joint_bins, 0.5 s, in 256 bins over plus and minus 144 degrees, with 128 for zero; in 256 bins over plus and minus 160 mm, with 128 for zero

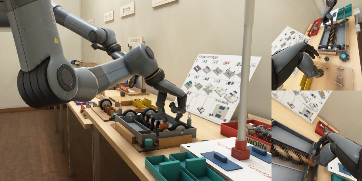R joints 4 17 -44 104 -17 -75 60, 493 -77 899, 1 0 -100, 99 -17 1, 14, tips 17 25 123, 25 68 125, 6 44 75, -13 40 66. L joints 13 89 -45 128 69 -28 0, 446 261 974, -1 0 -100, -68 73 1, 52, tips 16 -12 123, 27 -81 125, 6 -81 124, -13 -40 67. Torso joints 797. Base. Camera 84 -846 1130, 34 92 -16, 94 -35 0

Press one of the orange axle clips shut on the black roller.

128 128 128 127 128 129 128 45 128 127 129 128 128 128 128 128 128 128 128 128 128 128 128 128 128 128 128 140 128 128 128 128 128 128 128 128 128 128 128 128 127 128 128 128
